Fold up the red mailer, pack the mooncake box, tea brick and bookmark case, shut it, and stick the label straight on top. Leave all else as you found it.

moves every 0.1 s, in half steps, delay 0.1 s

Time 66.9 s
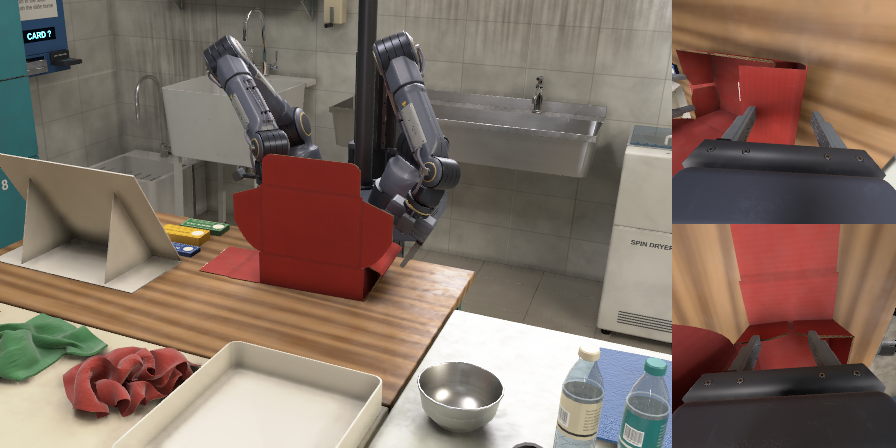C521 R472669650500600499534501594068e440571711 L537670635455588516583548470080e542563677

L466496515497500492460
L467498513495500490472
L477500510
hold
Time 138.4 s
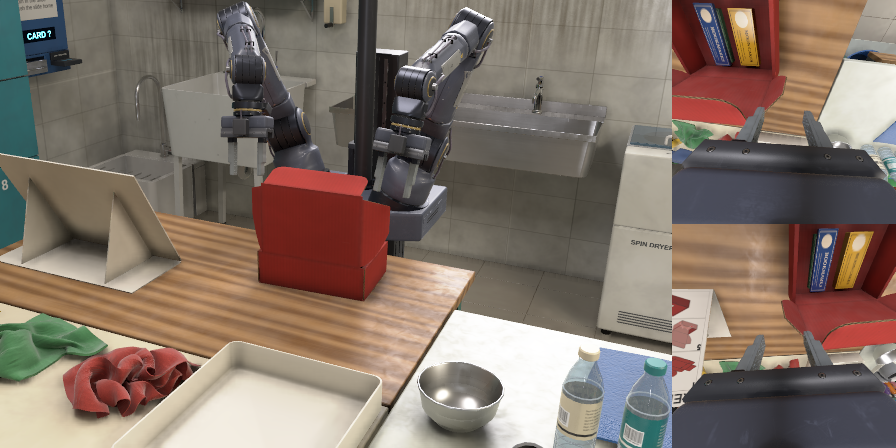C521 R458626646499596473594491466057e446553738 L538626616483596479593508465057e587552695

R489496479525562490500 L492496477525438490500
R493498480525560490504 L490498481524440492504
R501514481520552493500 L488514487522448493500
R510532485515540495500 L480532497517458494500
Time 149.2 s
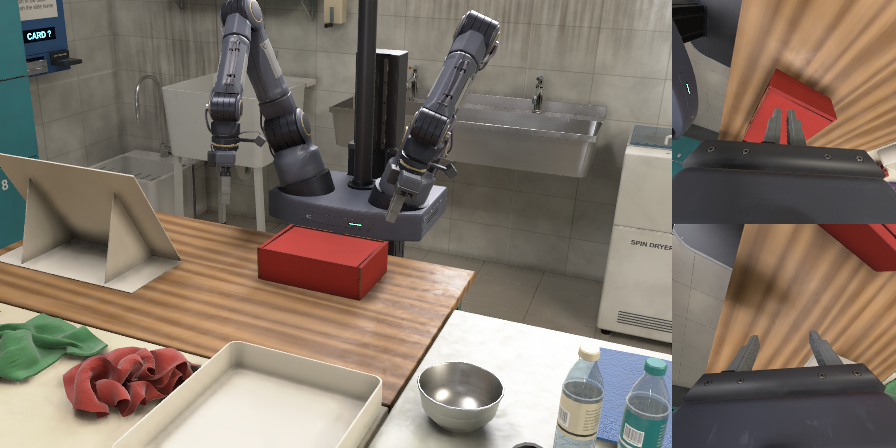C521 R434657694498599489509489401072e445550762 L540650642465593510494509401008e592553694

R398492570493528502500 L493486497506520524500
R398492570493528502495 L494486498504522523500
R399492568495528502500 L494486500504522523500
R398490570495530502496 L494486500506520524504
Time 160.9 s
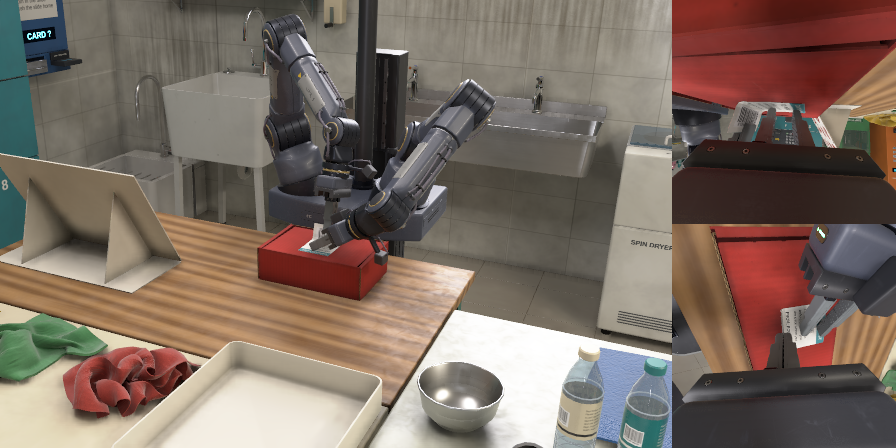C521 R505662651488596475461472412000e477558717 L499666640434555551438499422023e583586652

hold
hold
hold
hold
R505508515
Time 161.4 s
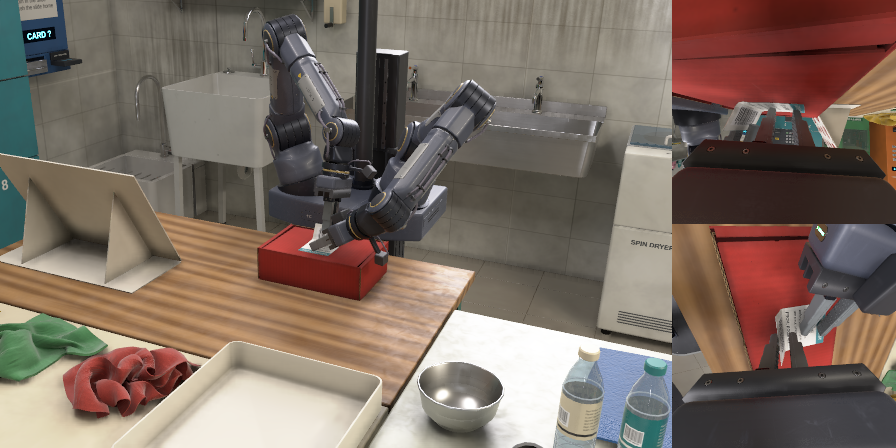C521 R505662651488596475461472412014e477558717 L499666640434555551438499421023e583586652

R513518528e522496511
R515516538e533490519
R514504535501500498508e529488524 L506504500
R502494511508500497500 L532484489
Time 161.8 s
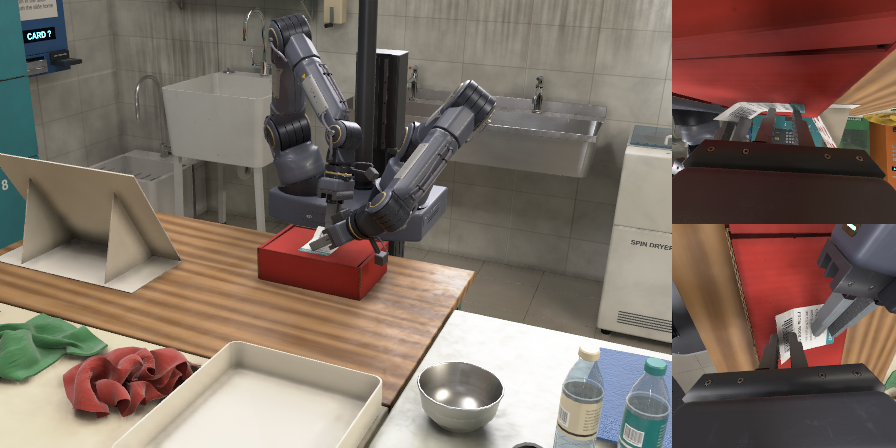C521 R507665656488596475461472412014e482556720 L499666640434555551438499421023e583586652

R489490483516500493511 L564462473
R484494470523500490500 L585452462
R487502473527500487500 L595458460e531482520
R489512479524500488500 L595464460
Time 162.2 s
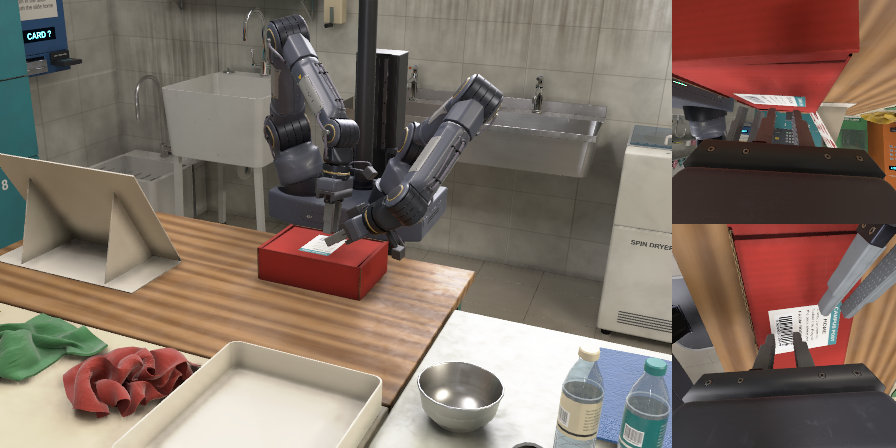C521 R506664653494599487460486410025e476560713 L512659633434556551438500421023e590582657

R492518482516500491500 L591462460
R495522492508500497500 L577468468
R498522499 L561472476
R497514501 L532484489
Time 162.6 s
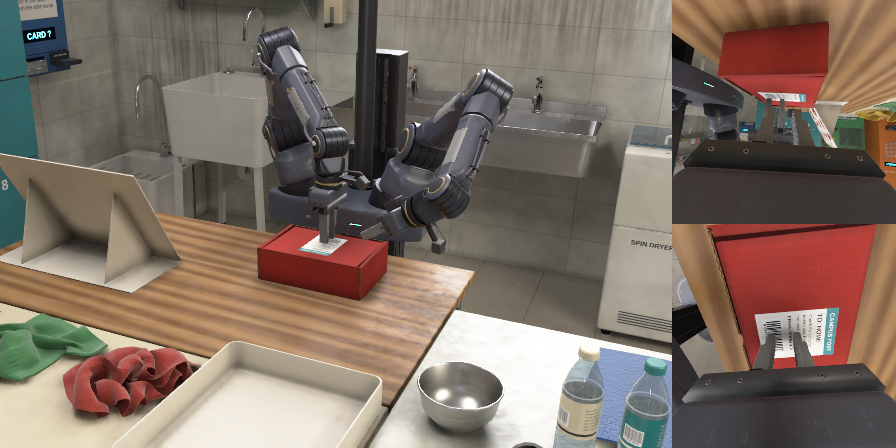C521 R505668650499600498459497409025e474565708 L530652625435556551438500421023e595581659

hold
hold
hold
hold
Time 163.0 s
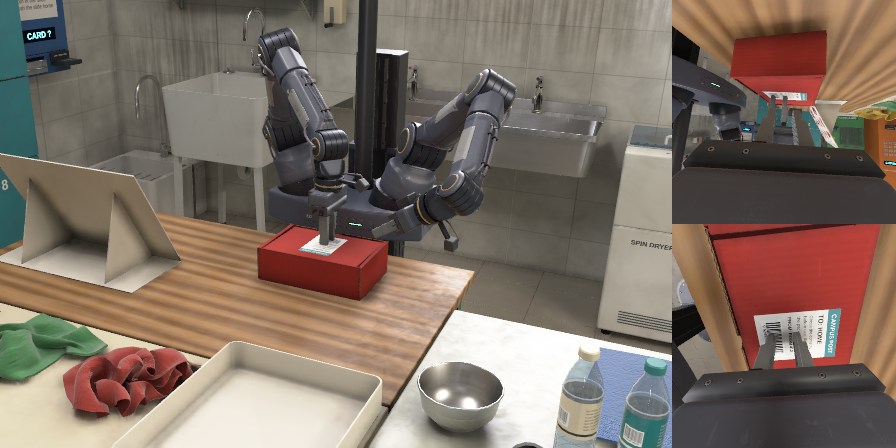C521 R505668650499600497459497409025e474565708 L533651624435556551438500421023e595581659

hold
hold
L497498501
hold
L497498503
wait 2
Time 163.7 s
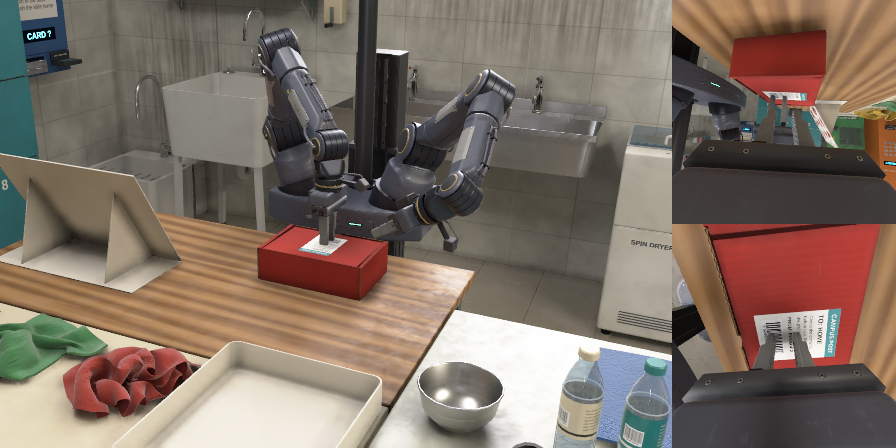C521 R505668650499600497459497409025e474565708 L533651624435556551438500421023e595581659

R492474505500500500506 L499498502500500500504
R482440512500500500523 L499498502500500500523
R465428525
R447440537500500500540 L499496504500500500540
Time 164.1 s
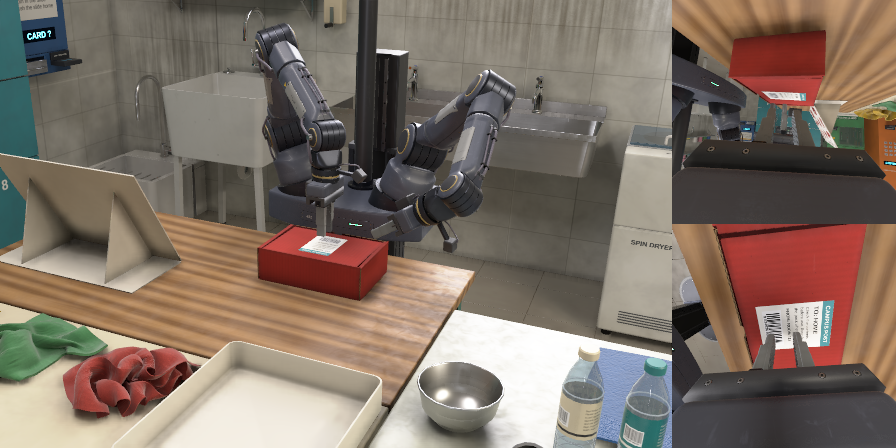C521 R501659652499600497459497409030e470560714 L533651624435556551438500421023e595581659

R436450544500500500536 L499498502500500500540
R439456541 L499500502500500500533
R462474526
R485490511
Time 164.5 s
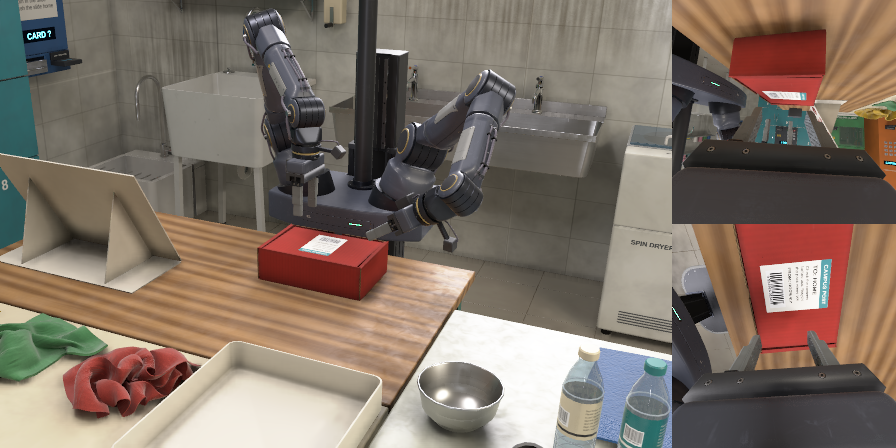C521 R490651659499600497459497409066e463555724 L533651624435556551438500421066e595581659

L499498502
hold
hold
hold
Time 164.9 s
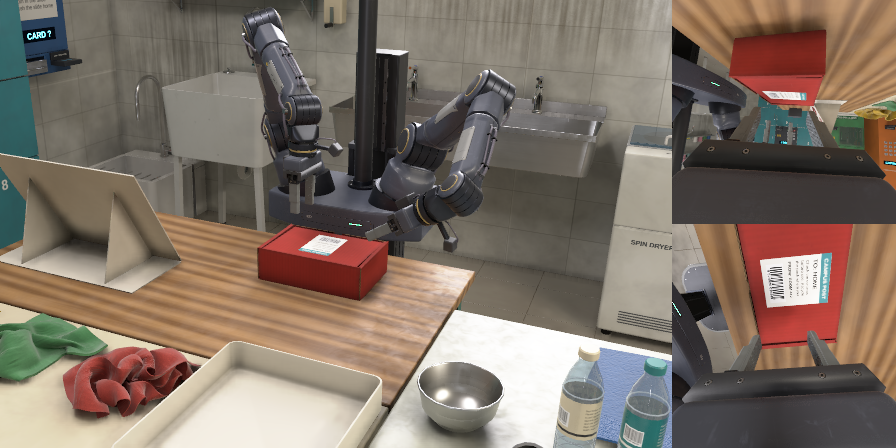C521 R489651659499600497459497409066e463555724 L533651624435556551438500421066e595581659

hold
hold
hold
hold
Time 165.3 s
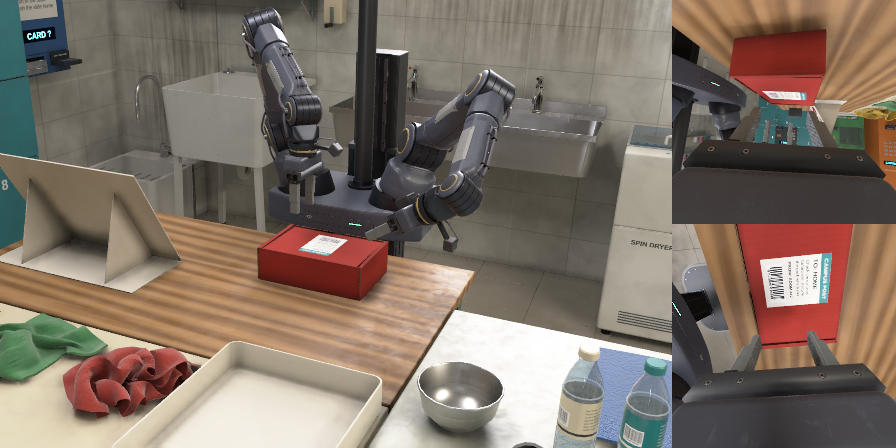C521 R489651659499600497459497409066e463555724 L533651624435556551438500421066e595581659

hold
hold
hold
hold
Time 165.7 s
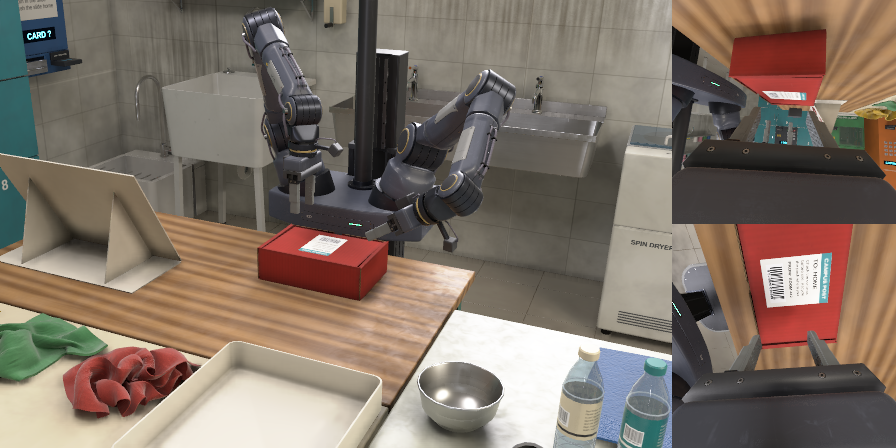C521 R489651659499600497459497409066e463555724 L533651624435556551438500421066e595581659

done
